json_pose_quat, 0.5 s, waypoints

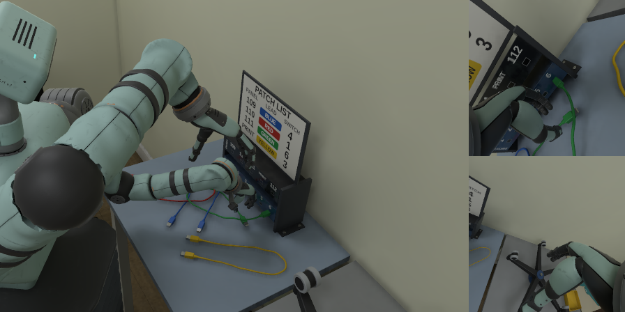R 405 -1 1309, 0 0 -100, 100 0 0, 81, tips 13 -10 103, 18 89 104, 3 90 105. L 472 372 843, -8 11 -99, -81 -59 0, 31, tips 13 -18 104, 20 -61 105, 5 -61 105. Base. Camera 420 -664 1824, 1 80 -61, 100 4 8
{"right": {"position": [0.405, -0.001, 1.309], "rotation": [0.002, -0.707, -0.707, 0.001], "gripper": 0.081, "thumb": [0.013, -0.010, 0.103], "index": [0.018, 0.089, 0.104], "middle": [0.003, 0.090, 0.105]}, "left": {"position": [0.472, 0.372, 0.843], "rotation": [0.032, -0.890, 0.451, 0.063], "gripper": 0.031, "thumb": [0.013, -0.018, 0.104], "index": [0.020, -0.061, 0.105], "middle": [0.005, -0.061, 0.105]}, "base": [0.000, 0.000, 0.000]}

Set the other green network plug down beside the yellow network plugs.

{"left": {"position": [0.481, 0.370, 0.806], "rotation": [0.037, -0.846, 0.529, 0.057], "gripper": 0.012, "thumb": [0.013, -0.026, 0.103], "index": [0.020, -0.055, 0.104], "middle": [0.005, -0.055, 0.105]}}
